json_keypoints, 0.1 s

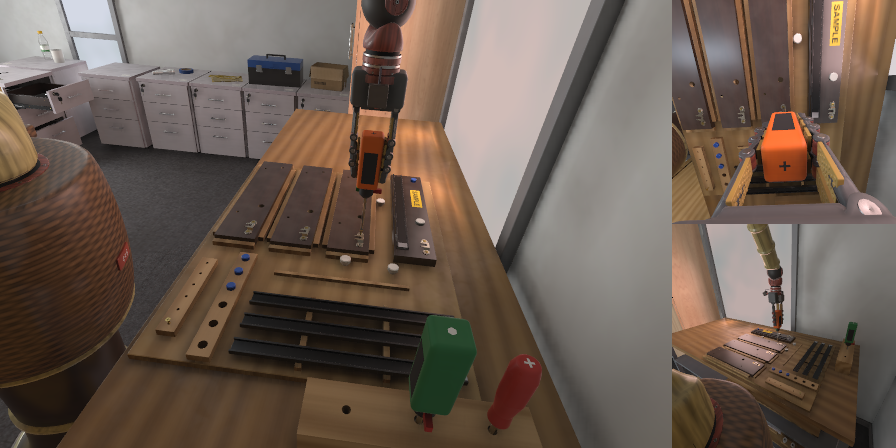R 686 5 193, 0 -1 -100, 96 -28 1, 41. Base. Camera 494 -615 487, 18 81 -55, 98 -17 6
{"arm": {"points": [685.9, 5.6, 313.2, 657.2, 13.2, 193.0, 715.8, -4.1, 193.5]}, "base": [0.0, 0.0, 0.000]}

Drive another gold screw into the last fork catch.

{"arm": {"points": [685.7, 5.5, 314.6, 667.0, 10.1, 194.5, 705.7, -1.3, 194.8]}}
